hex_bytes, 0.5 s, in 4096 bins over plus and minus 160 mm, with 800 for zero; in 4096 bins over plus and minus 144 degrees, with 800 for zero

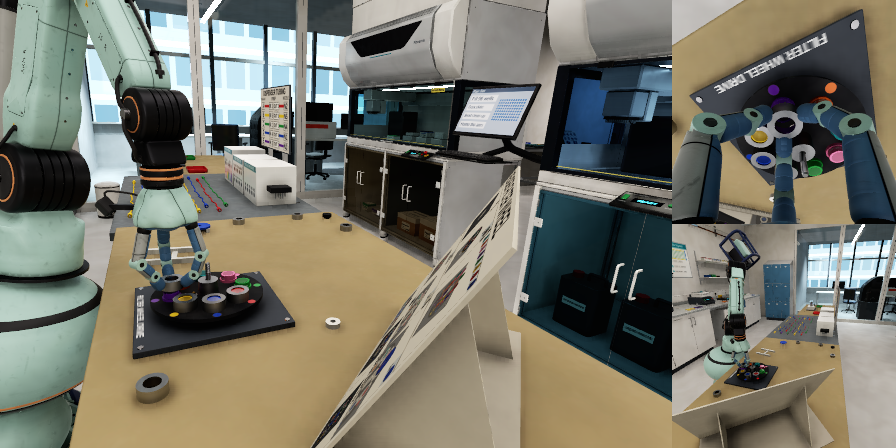R -254 263 583, 0 100 0, 49 0 87, 28, tips 0 -21 145, 20 11 146, -19 11 146. Base. Camera 328, 1 27 96, 100 -4 0

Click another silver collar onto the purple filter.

7F77E685D800800800E7D8007F7812801813803800800800800800800
